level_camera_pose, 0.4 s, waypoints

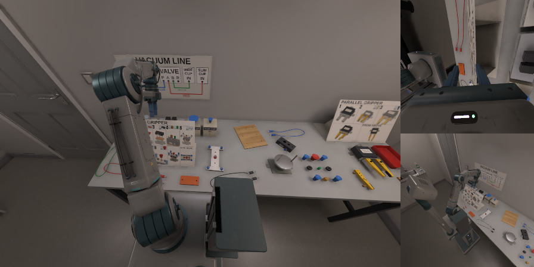R -256 478 569, -2 88 -48, 4 48 88, 39. Base. Head -87 48. Camera 789, 0 75 66, 100 0 0
R436619392498588452504548588039 B500500500 E500500

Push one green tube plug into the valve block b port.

R440622399498586449504551586040
